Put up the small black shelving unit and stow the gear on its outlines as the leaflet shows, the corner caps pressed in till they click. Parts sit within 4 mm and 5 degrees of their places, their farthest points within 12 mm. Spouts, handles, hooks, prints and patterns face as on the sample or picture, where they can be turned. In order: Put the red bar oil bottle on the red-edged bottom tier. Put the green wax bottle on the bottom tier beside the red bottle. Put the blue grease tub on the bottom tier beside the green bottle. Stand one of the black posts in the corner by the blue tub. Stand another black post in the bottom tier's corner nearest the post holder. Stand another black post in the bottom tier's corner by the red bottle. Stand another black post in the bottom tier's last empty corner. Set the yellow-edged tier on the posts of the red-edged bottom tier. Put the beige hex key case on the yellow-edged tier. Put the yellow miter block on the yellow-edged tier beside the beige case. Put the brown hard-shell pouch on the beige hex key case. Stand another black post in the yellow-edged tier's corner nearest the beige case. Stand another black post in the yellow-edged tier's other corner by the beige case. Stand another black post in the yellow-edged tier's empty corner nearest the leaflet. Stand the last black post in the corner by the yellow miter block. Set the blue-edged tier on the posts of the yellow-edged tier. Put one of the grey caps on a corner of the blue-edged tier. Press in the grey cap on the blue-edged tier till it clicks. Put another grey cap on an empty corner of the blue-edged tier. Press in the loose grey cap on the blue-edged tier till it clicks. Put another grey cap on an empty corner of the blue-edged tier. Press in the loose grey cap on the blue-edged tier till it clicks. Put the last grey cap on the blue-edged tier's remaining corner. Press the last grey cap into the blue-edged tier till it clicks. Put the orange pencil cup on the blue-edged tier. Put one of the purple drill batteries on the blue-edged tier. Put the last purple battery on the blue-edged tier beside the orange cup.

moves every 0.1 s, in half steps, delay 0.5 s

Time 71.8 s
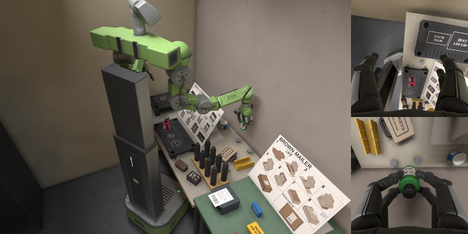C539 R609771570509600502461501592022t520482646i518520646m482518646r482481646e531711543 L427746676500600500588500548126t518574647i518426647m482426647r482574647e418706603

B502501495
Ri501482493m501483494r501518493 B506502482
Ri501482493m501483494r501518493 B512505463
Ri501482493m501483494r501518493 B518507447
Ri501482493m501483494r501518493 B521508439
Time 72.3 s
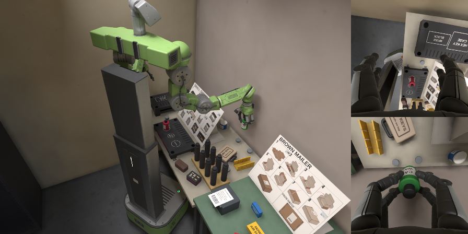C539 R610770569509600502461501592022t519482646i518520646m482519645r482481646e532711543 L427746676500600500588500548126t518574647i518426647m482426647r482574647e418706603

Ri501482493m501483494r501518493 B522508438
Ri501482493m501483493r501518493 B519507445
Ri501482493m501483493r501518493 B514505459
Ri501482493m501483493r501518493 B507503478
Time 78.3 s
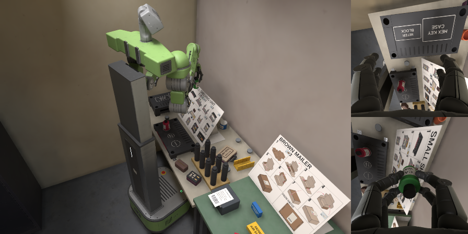C539 R526733646509600501575493566022t519482646i518520646m482519646r482481646e506694574 L465758689500600500597500524126t518574647i518426647m482426647r482574647e439718620

R449576426494438499500i502482493m502483493r502518493
R452576426493438501500i502482493m502483494r502518493
R452574426493438501500i502482493m502483494r502518493
R450572427494440499500i502482493m502483494r502518493
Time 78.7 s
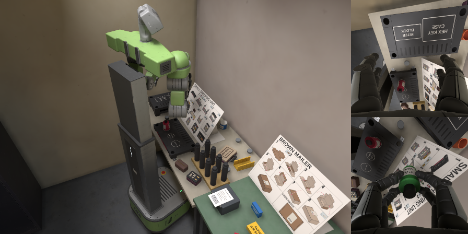C539 R509745638508600501543495590022t519482646i518520646m482519646r482481646e499704565 L465758689500600500597500524126t518574647i518426647m482426647r482574647e439718620

R450574424494440499500i502482493m502483494r502518493
R450574424494442499500i502482493m502483494r502518493
R450574424494446502500i502482493m502483494r502518493
R452574423494448502500i503482493m503483493r502518493
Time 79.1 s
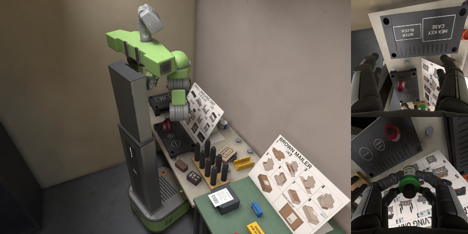C539 R498761624508600501500499600022t519482646i518520646m482519646r482481646e496716550 L465758689500600500597500524126t518574647i518426647m482426647r482574647e439718620

R452574423496452501500i503482493m503483493r503518493
R453574422497460500500i503482493m503483494r503518493
R459568428497476500500i503482493m503483494r503518493
R474546446498508501500i503482493m503483494r503518493
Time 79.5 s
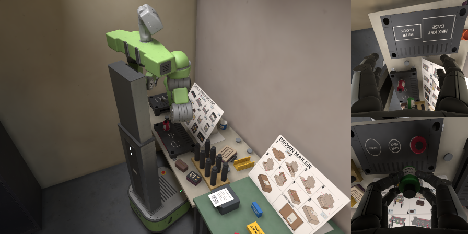C539 R487776609509600501459503591022t519482646i518520646m482519646r482481646e496725535 L465758689500600500597500524126t518574647i518426647m482426647r482574647e439718620

R492522468501540502500i503482493m503483494r503518493
R505500491504560502500i503482493m503483494r503518493
R514490504506566501500i503482493m503483494r503518493
R518488509506566501500i503482493m503483493r503518493
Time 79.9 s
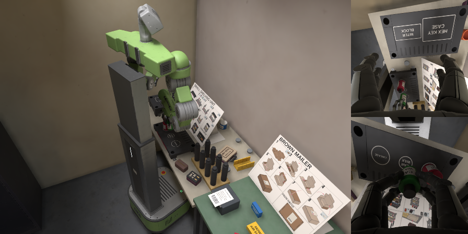C539 R478792593508600501433505574022t519482646i518520646m482519646r482481646e499730522 L465758689500600500597500524126t518574647i518426647m482426647r482574647e439718620

R516496507503560500500i503482493m503483493r503518493
R511514504503544500500i503482493m503483494r503518493
R505526503503524500500i503482493m503483494r503518493
R503528500i503482493m503483494r503518493
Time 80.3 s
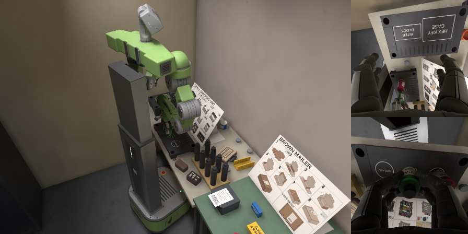C539 R476796588508600500456503590022t519482646i518520646m482519646r482481646e502730518 L465758689500600500597500524126t518574647i518426647m482426647r482574647e439718620

R500518500500502500500i503482493m503483494r503518493
R499510498i503482493m503483494r503518493
R499504498i503482493m503483494r503518493
Ri503482493m503483493r503518493
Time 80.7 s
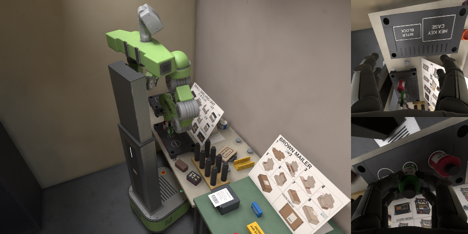C539 R479797589508600499492501600022t519482646i518520646m482519646r482481646e501728518 L465758689500600500597500524126t518574647i518426647m482426647r482574647e439718620

Ri503482493m503483493r503518493
Ri503482493m503483494r503518493
Ri503482493m503483494r503518493
Ri503482493m503483494r503518493
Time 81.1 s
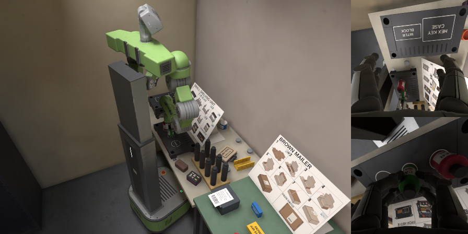C539 R479800590508600499494501600022t519482646i518520646m482519646r482481646e501730518 L465758689500600500597500524126t518574647i518426647m482426647r482574647e439718620

Ri503482493m503483494r503518493
R502500499i503482493m503483494r503518493
Ri503482493m503483494r503518493
Ri503481493m503483493r503518493
Ri503481493m503483493r503518493
Ri503482493m503483494r503518493
Ri503482493m503483494r503518493
R500504500503496500500i503482493m503483494r503518493
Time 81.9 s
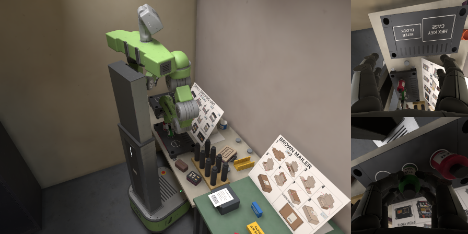C539 R479801590508600499494501600022t519482646i518520646m482519646r482481646e501730518 L465758689500600500597500524126t518574647i518426647m482426647r482574647e439718620

R500510500503492500500i503482493m503483494r503518493
R500514497501490502500i503481493m503483493r503518493
R500512497501494502500t499511496i503482494m503484494r503517494
R502508499t499505498i501491497m501492497r501508497
Rt500499500i500500501m500500501r500500501
R499500498i500501500m500501500r500499500
Rt500499500i500502500m500502500r500499500
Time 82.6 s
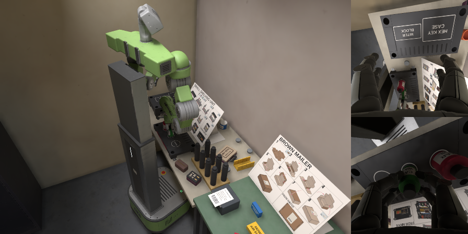C539 R480801590508600500492500600022t519482646i518520646m482519646r482481646e501730518 L465758689500600500597500524126t518574647i518426647m482426647r482574647e439718620

Rt500499499i500502499m500502499r500498499
Rt500497500i500503500m500503500r500497500
Rt499490500i500509500m500509500r500490500
Rt499490500i500509500m500509500
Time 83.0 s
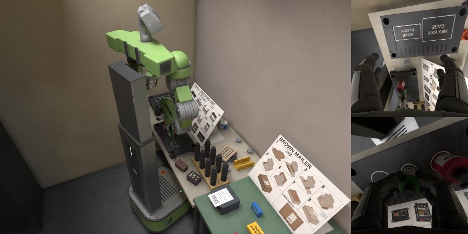C539 R480804590507600501489499599023t519481646i518520646m482519646r482480646e501731517 L465758689500600500597500524126t518574647i518426647m482426647r482574647e439718620

Rt499493500i500506500m500506500r500494500
Ri500502500
hold
hold
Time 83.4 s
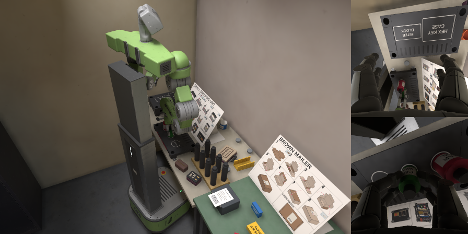C539 R480804590507600501489500599029t519478646i518523646m482523646r482477646e501731517 L465758689500600500597500524126t518574647i518426647m482426647r482574647e439718620

R499498498499500498500t500502500i500497500m500497500r500503500
R499498498499500496500t500504500i500496500m500496500r500504500
Ri500496500
Rt500504500i500496500m500496500r500504500
Rt500504500i500496500m500496500r500504500
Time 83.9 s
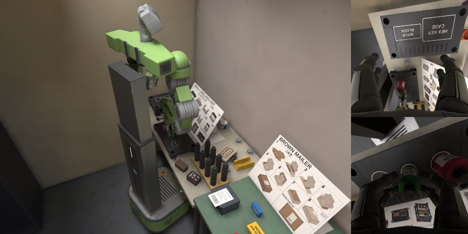C539 R480804590507600501489500599046t518469646i518531646m482530646r482469646e501731517 L465758689500600500597500524126t518574647i518426647m482426647r482574647e439718620

Rt500504501i500496501m500496501r500504501
Rt500503501i500496501m500496501r500504501
Rt500504500i500495500m500496500r500504500
Rt500505500i500494500m500494500r500506500
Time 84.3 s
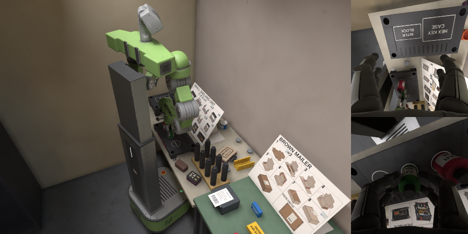C539 R480804590509600501489500599039t518472646i518527646m482527646r482473646e501731518 L465758689500600500597500524126t518574647i518426647m482426647r482574647e439718620

R500498497t500501500i500498500m500499500r500501500
R500492497t500505498i500491497m500491497r500509497
R500486500t500510496i500484494m500484494r500516494
R500488500t500514494i500479491m500479491r500521491
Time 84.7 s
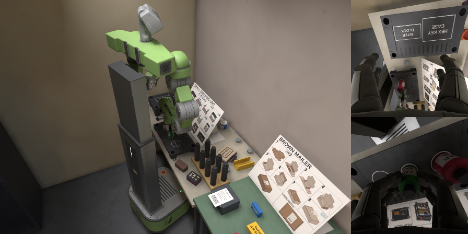C539 R480804590509600501489500599031t518477647i518524647m482523647r482476647e501731518 L465758689500600500597500524126t518574647i518426647m482426647r482574647e439718620

Rt500513495i500481492m500481492r500519492
Rm500482493r500518493
Ri500482493
R499500498500498500500
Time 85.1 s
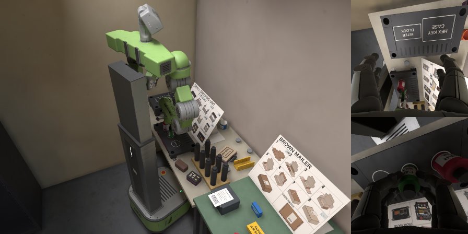C539 R480803590509600501489500599025t518479646i518520647m482520647r482479647e501730518 L465758689500600500597500524126t518574647i518426647m482426647r482574647e439718620

R499502498501488502500
R499504498500478503500
R500508497500478503500
R500510500501486502500t499509497i500486495m500487495r500514495
Rt500503499i500495499m500495499r500505499
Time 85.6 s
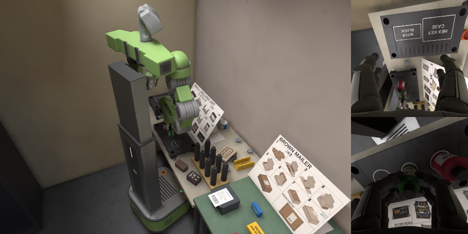C539 R480802590509600501489500599022t519480646i518519646m482518646r482481646e501730518 L465758689500600500597500524126t518574647i518426647m482426647r482574647e439718620

Rt500499500i500501500m500501500r500499500
Rt500499500i500501500m500501500r500499500
Rt500498500i500501500m500502500r500499500
Rt500498500i500502500m500502500r500498500
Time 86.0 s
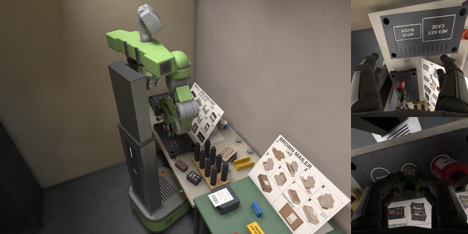C539 R480803590507600501477500597022t519480646i518519646m482518646r482481646e501731517 L465758689500600500597500524126t518574647i518426647m482426647r482574647e439718620

Rt500494500i500506500m500506500r500495500
Rt499490500i500510500m500510500r500491500
Rt499493500m500508500
Ri500505500
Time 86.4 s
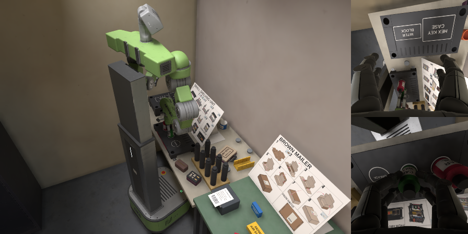C539 R480804590507600502475500597026t519479646i518521646m482520646r482479646e501731517 L465758689500600500597500524126t518574647i518426647m482426647r482574647e439718620

Ri500501500
hold
hold
R499478498
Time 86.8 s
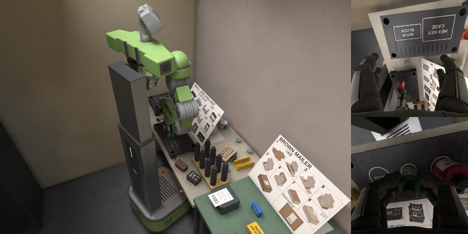C539 R480804590507600502475500597038t519472646i518526647m482526646r482474646e501731517 L465758689500600500597500524126t518574647i518426647m482426647r482574647e439718620

R499456498
R499440498
R502434499
R508432504
R518436509t500497500i500504500m500504500r500497500e492488506
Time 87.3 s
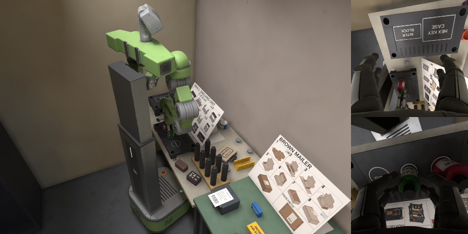C539 R480804590507600502475500597046t518469646i518531647m482531646r482469646e501731517 L465758689500600500597500524126t518574647i518426647m482426647r482574647e439718620

R534448516498498501500t500492500i500509500m500509500r500492500e486496509
R549460525i500508500m500508500e483500514
R555468529498498501500
R557472528
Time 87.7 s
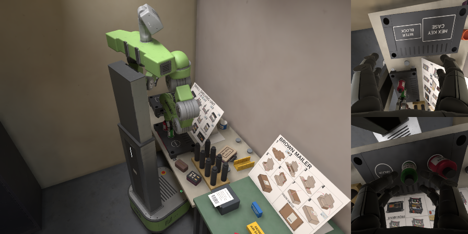C539 R480793590507600503475499597046t518469646i518531647m482531646r482469646e502728516 L465758689500600500597500524126t518574647i518426647m482426647r482574647e439718620

R557472528500498500500
R558472530500498500500
R558470530500496500500
R557472528
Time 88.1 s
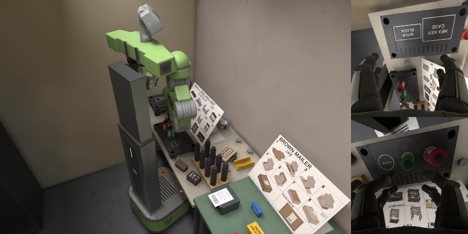C539 R486782593506600502474499597059t518462646i518537647m482538646r482463646e499726517 L465758689500600500597500524126t518574647i518426647m482426647r482574647e439718620

R557470528498498501500
R557470528
R557470528500498500500
R557472528
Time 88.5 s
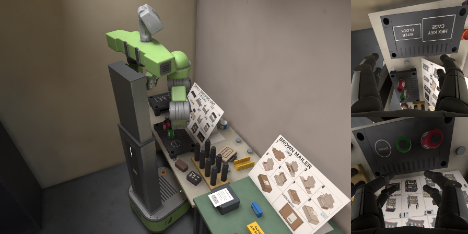C539 R498776599504600502473500596062t518461646i518539647m482539646r482461646e497725522 L465758689500600500597500524126t518574647i518426647m482426647r482574647e439718620

R557472528500498500500
R557470528500498500500
R557470528500496500500
R557470528500496500500
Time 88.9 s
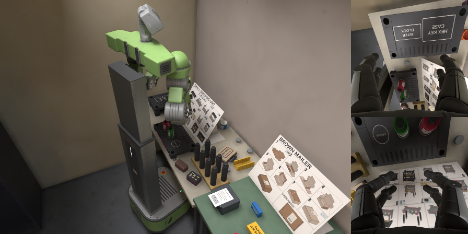C539 R510770605503600501471500596062t518461646i518539647m482539646r482461646e496724530 L465758689500600500597500524126t518574647i518426647m482426647r482574647e439718620

R557470528
R557470528500498500500
R559470527500498500500
R557470528500498500500
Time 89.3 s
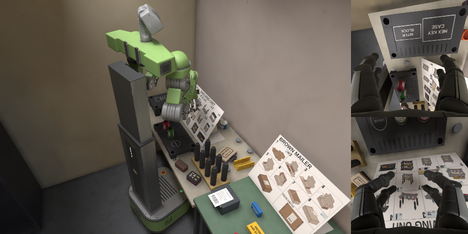C539 R522764611502600500470500595062t518461646i518539647m482539646r482461646e499721540 L465758689500600500597500524126t518574647i518426647m482426647r482574647e439718620

R557470528500498500500
R559470527501498502500
R560476523501498502500e537472539
R562484519500496500500e538476536
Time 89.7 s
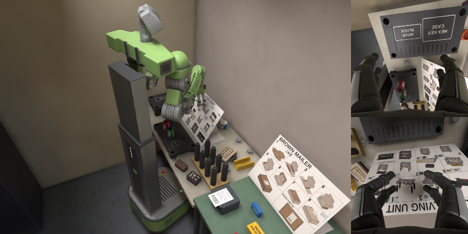C539 R534758618502600500467501595062t518461646i518539647m482539646r482461646e504717549 L465758689500600500597500524126t518574647i518426647m482426647r482574647e439718620

R566496511500496500500e536488528
R567510502502496499500
R563522492502500499500
R558532486502504499500
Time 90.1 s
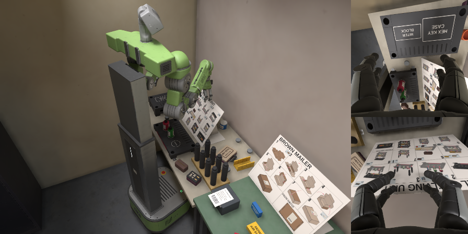C539 R546753624500600500466501594062t518461646i518539647m482539646r482461646e511712559 L465758689500600500597500524126t518574647i518426647m482426647r482574647e439718620

R550542479502512499500
R543548477502518499500
R539552475500522497500
R538552474500522497500
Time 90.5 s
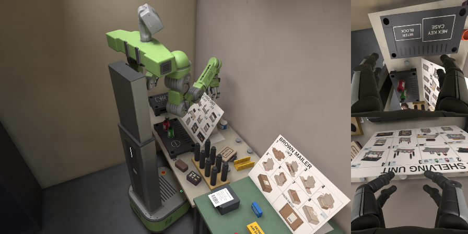C539 R560752626499600499463501593062t518461646i518539647m482539646r482461646e519709565 L465758689500600500597500524126t518574647i518426647m482426647r482574647e439718620

R538552474502522499500
R540552473502522499500
R540552473500522500500
R538552474499522498500
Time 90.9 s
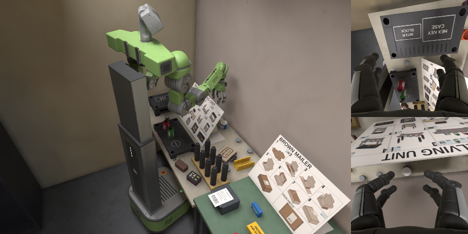C539 R571760623499600500470500595062t518461646i518539647m482539646r482461646e524713564 L465758689500600500597500524126t518574647i518426647m482426647r482574647e439718620

R538552477500522497500
R535556479502520499500
R525556492502506499500
R512560508502492499500
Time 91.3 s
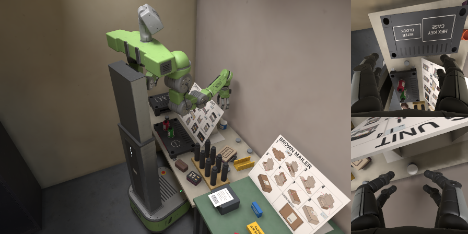C539 R579771618500600500486500599062t518461646i518539647m482539646r482461646e527717563 L465758689500600500597500524126t518574647i518426647m482426647r482574647e439718620

R496560524502478499500
R486556533502468499500
R481554539499464498500
R481552537499464498500
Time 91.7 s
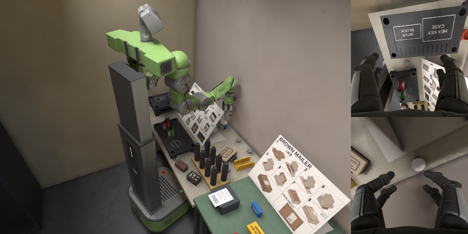C539 R587783613500600499501501600062t518461646i518539647m482539646r482461646e530720562 L465758689500600500597500524126t518574647i518426647m482426647r482574647e439718620

R486538527502464499500
R493524514503464500500
R497516503502476499500
R497516500
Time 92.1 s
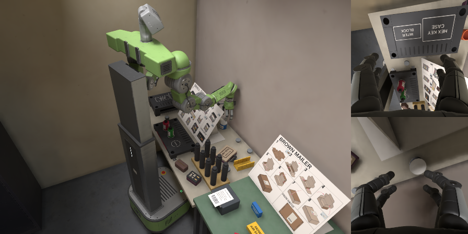C539 R588795618499600500489500599062t518461646i518539647m482539646r482461646e533722565 L465758689500600500597500524126t518574647i518426647m482426647r482574647e439718620

R497510497
hold
hold
hold
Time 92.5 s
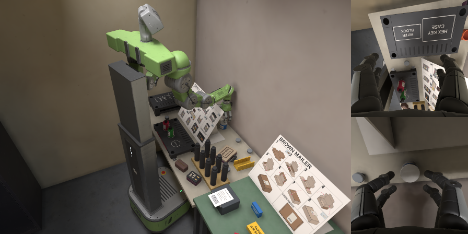C539 R585804624500600499464501593062t518461646i518539647m482539646r482461646e534723569 L465758689500600500597500524126t518574647i518426647m482426647r482574647e439718620

R499516498501500502500
R500532497
R500544497
R499544498t500503500i500497500m500497500r500503500
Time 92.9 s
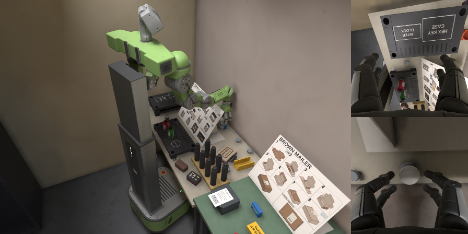C539 R585806624500600499460501592062t518461646i518539647m482539646r482461646e534723570 L465758689500600500597500524126t518574647i518426647m482426647r482574647e439718620

R499544498t500505500i500495500m500495500r500505500
R499536498i500495500
R499520498t500504500i500495500m500495500r500505500
Rt500504500i500495500m500495500r500505500
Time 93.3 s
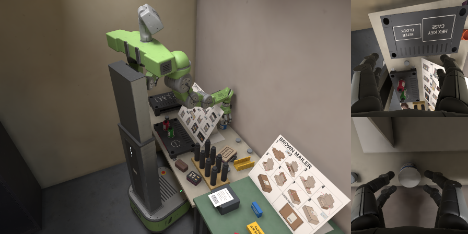C539 R585810624500600500460500592062t518461646i518539647m482539646r482461646e535723570 L465758689500600500597500524126t518574647i518426647m482426647r482574647e439718620

R497500497t500504500i500495500m500495500r500505500
Rt500504500i500495500m500495500r500505500
Rt500504500i500495500m500495500r500505500
Rt500501500i500497499m500497499r500503499
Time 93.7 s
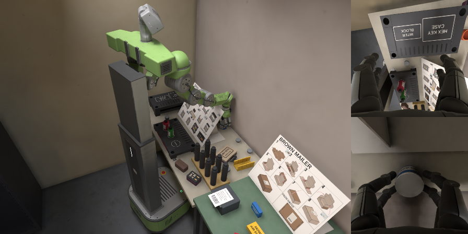C539 R585819624499600500460500592053t518465646i518535647m482535646r482465646e538721574 L465758689500600500597500524126t518574647i518426647m482426647r482574647e439718620

Rt500506498i500489497m500489497r500511497
R499496498t500512497i500481495m500482495r500518495
R499482498t500514496i500479494m500480494r500520494
R499468498t500513497i500480494m500481495
R500462497r500520494
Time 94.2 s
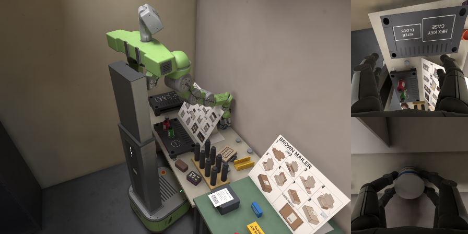C539 R585819624500600500460500592045t518470646i518530647m482531647r482470647e538721574 L465758689500600500597500524126t518574647i518426647m482426647r482574647e439718620

R499462498
R499474498
R499488498
hold
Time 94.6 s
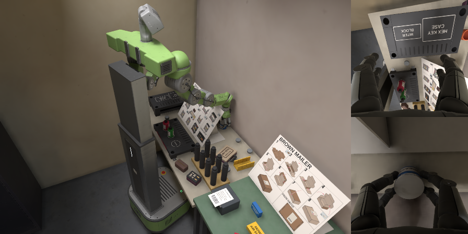C539 R585819624500600500460500592041t519471646i518528646m482528646r482471646e537722573 L465758689500600500597500524126t518574647i518426647m482426647r482574647e439718620

hold
R497482484500502500500
R497466468
R502462452500502500500
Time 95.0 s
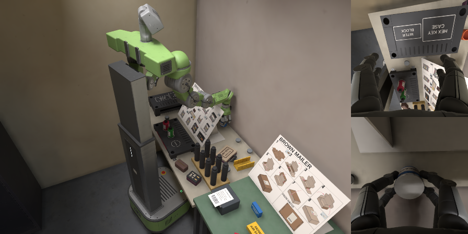C539 R585812624500600500460500592041t519471646i518528646m482528646r482471646e535723571 L465758689500600500597500524126t518574647i518426647m482426647r482574647e439718620

R510468443
R517482436
R525494433e498518463
R528502433500498500500
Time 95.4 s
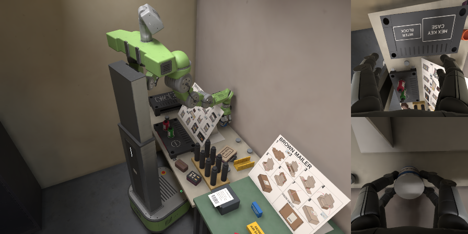C539 R585811623500600500460500592041t519471646i518528646m482528646r482471646e535723570 L465758689500600500597500524126t518574647i518426647m482426647r482574647e439718620

R528502433
R526502434
R525504433
R521500434500496500500
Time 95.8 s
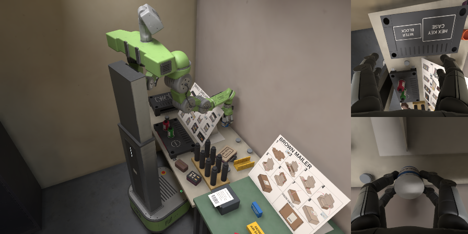C539 R587805612500600500461500592041t519471646i518528646m482528646r482471646e531727561 L465758689500600500597500524126t518574647i518426647m482426647r482574647e439718620

R519490438500492500500
R508470447500486500500
R500448459499480498500
R493436469499478498500
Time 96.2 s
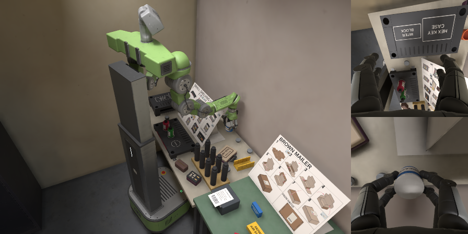C539 R593805599500600500460499592041t519471646i518528646m482528646r482471646e531730554 L465758689500600500597500524126t518574647i518426647m482426647r482574647e439719620

R491432479500478500500
R491430495500482500500
R493430511498488501500
R493434526498496501500
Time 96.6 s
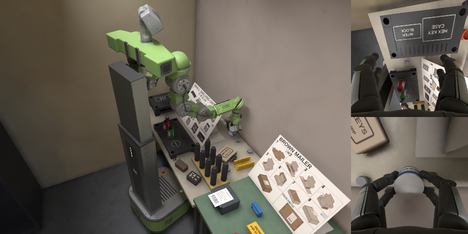C539 R596804586499600501455499589041t519471646i518528646m482528646r482471646e529731549 L465758689500600500597500524126t518574647i518426647m482426647r482574647e439719620

R491438536498502501500
R487444544500508500500
R486446546500514500500
R483450548501516502500
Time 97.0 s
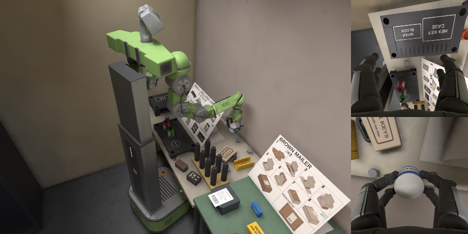C539 R595790582500600501443499582041t519471646i518528646m482528646r482471646e526729546 L465758689500600500597500524126t518574647i518426647m482426647r482574647e439719620

R484450550501516502500
R482450551500516500500e509474526
R482450551500518500500e507474528
R483452548500518500500e510474531
